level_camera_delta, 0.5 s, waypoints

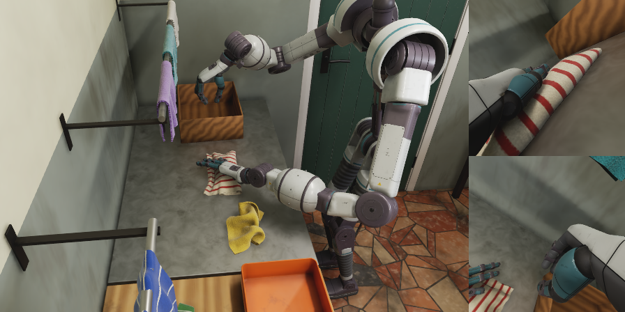R -104 828 1491, 0 100 0, -100 0 -10, 25, tips 21 35 153, 30 80 155, 6 81 155. L -61 1147 1323, -37 90 23, 77 43 -47, 35, tips 72 -128 92, 38 -177 120, 6 -190 125. Base. Camera 1913, 0 60 80, 100 1 0

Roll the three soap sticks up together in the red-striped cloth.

R500500500500500500499t500499500i500501500m500500500 L502502501500500500500t500500501i500500500m500500500 B500500500
